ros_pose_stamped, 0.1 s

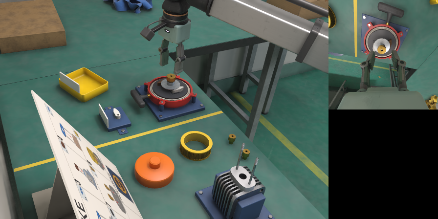R 713 476 121, 0 0 -100, 95 30 0, 44. Base. Camera -43 912 643, 69 -39 -62, -45 -89 6
pose: {position: {x: 0.7134, y: 0.4763, z: 0.1205}, orientation: {x: 0.592, y: 0.806, z: 0.000, w: 0.001}}
gripper: {position: 0.0438}
base: {forward: 0.0000, left: 0.0000, turn_left: 0.000}

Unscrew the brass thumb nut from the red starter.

pose: {position: {x: 0.7097, y: 0.4760, z: 0.0930}, orientation: {x: 0.592, y: 0.806, z: 0.000, w: 0.001}}
base: {forward: -0.0001, left: 0.0000, turn_left: 0.000}
